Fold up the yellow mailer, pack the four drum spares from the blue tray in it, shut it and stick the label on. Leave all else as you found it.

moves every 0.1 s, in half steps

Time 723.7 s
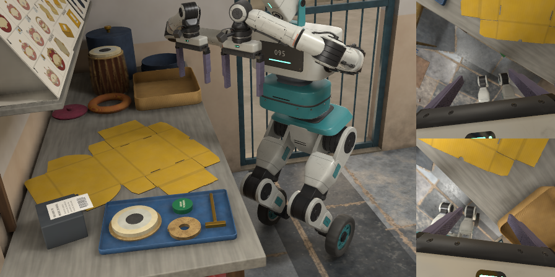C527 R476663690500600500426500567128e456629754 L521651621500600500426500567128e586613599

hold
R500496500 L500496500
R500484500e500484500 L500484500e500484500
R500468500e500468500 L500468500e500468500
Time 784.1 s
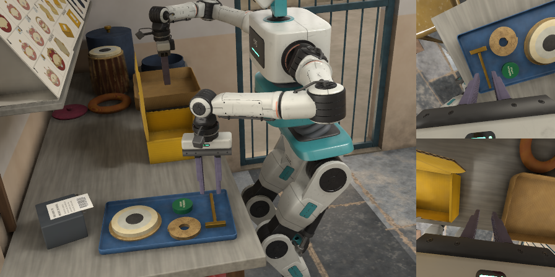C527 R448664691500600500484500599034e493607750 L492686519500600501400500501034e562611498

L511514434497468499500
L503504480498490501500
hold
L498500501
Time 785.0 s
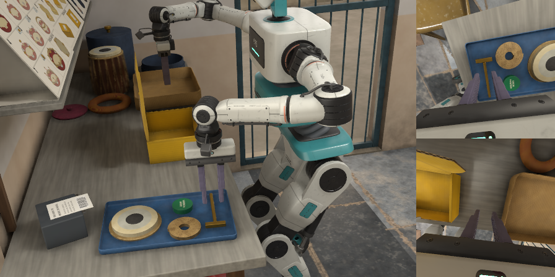C527 R448664691500600501484500599034e493607750 L493686514500600500400500492034e566613498

hold
hold
L500516500
L501532497
L501540497
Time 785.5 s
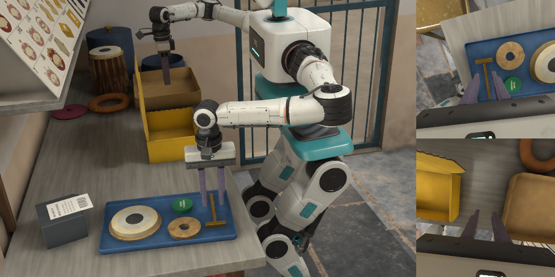C527 R448664691500600501484500599034e493607750 L493690513500600500400500492034e566614498

L499540498500498500500
L499544498
L500544500
L502528499
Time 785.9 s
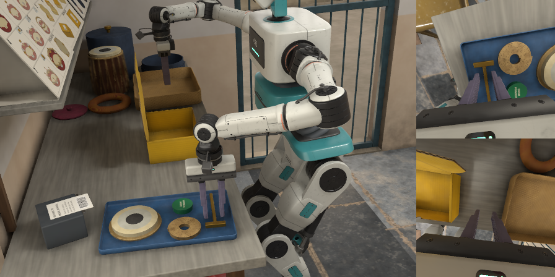C527 R448664691500600501484500599034e493607750 L493700513500600500400500491034e564614498

hold
hold
hold
L498500501500500500466
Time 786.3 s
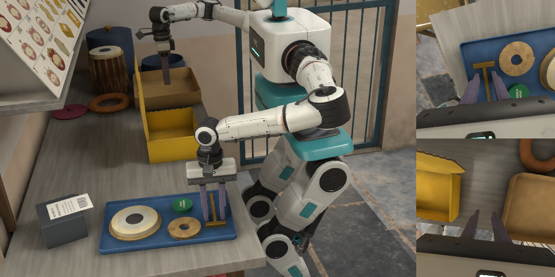C527 R448664691500600501484500599034e493607750 L493701513500600500400500491034e564615498

hold
L500500500
hold
hold
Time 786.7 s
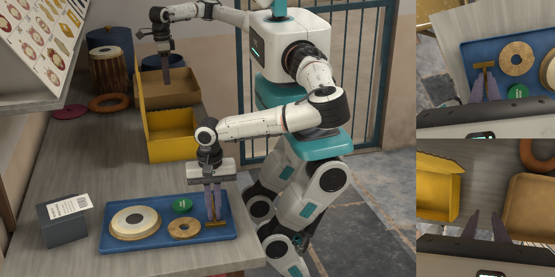C527 R448664691500600501484500599034e493607750 L493701513500600500400500491010e564615498

hold
L500494500
L499464503
L497434511
L495434540
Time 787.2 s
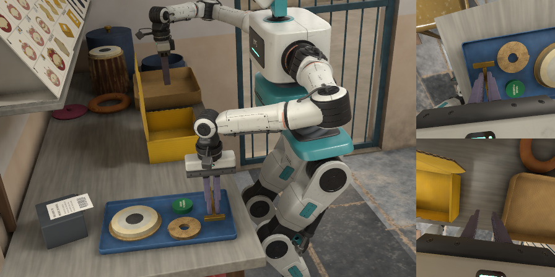C527 R448664691500600501484500599034e493607750 L493693514500600500400500491010e565614498

L489448570e471478502
L484460594e450470505
L482466609502498499500e442464508
L482468614
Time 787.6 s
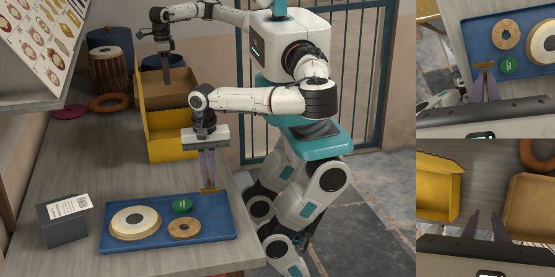C527 R448665691501600501484499599034e493607750 L490684534500600500401500490010e556608499

L481468612
L481472612503498501500
L477476614
L475478613502498499500e408460548
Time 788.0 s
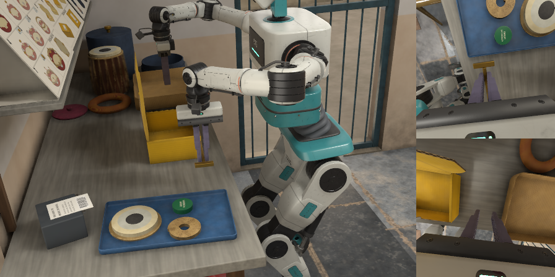C527 R448664691500600501484499599034e493607750 L485677559500600500401500489010e537600506

L472482613e408462557
L469486612501498502500e410470567
L467492613e413476574
L466494614503498501500e419482580
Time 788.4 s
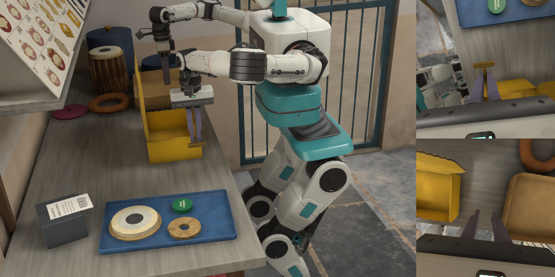C527 R448664691500600501484499599034e493607750 L479674584501600499401500487010e517593521

L463494613503496501500e427488585
L463496613e432494591
L465498612e440500594
L467508599501498502500e451508588
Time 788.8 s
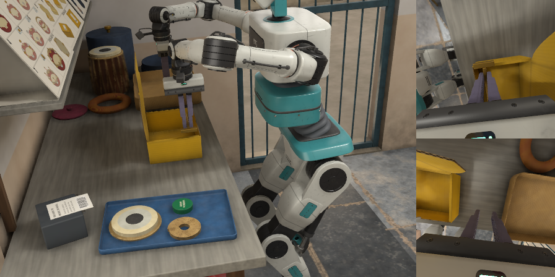C527 R448664691500600501484499599034e493607750 L472674609501600500401501485010e501591542

L471524583e462516575
L481552552e473526550
L488576523e480540525
L494592506e484548512
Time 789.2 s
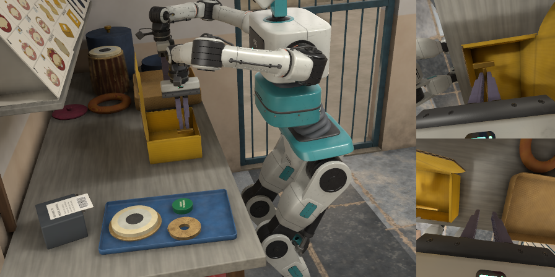C527 R448664691500600501484500599034e493607750 L467685622501600500401500484010e494597555

L498594501e487546510
L499568498
L499536498
L499514498
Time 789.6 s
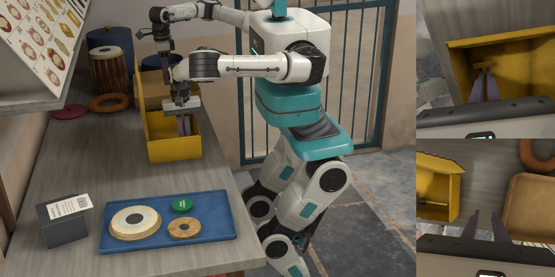C527 R448665691500600501484500599034e493607750 L467700622500600500401500484010e492605557

hold
hold
L500498500
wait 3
L503498501
hold
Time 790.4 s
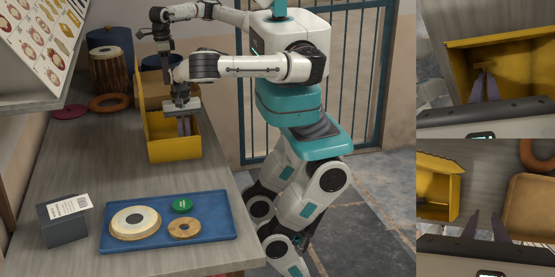C527 R448664691500600501484500599034e493607750 L467701622500600500401500484010e492605557

L500498500
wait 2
L500500500500500500539
hold
L500498500
